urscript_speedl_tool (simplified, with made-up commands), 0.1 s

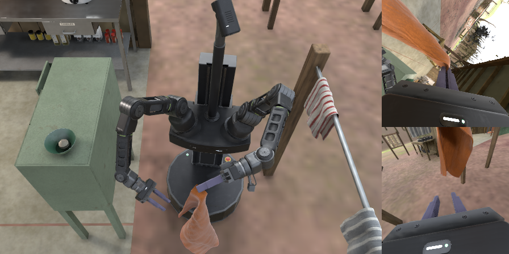R -107 1498 620, 78 47 -41, -46 -1 -89, 36. L 47 1044 495, -91 18 -38, 1 -89 -45, 3. Camera 2424, 1 81 59, 100 -1 0

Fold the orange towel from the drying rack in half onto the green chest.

right: speedl(in_tool([0.000, 0.000, 0.000, 0.00, 0.00, 0.00]), a=5)
right: rq_move(171)
left: speedl(in_tool([0.000, 0.000, 0.000, 0.00, 0.00, 0.00]), a=5)
left: rq_move(255)
